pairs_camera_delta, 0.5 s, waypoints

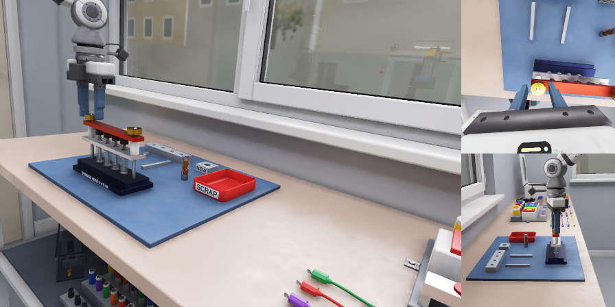R -337 -98 732, -10 96 26, 88 21 -43, 42. Base. Camera 284, 10 -96 -26

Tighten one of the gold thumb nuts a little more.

position x=+32 y=-16 z=-28 rotation rx=+4.2 ry=-37.0 rz=-10.2 | base forward=+0 left=+0 turn_left=+0.0
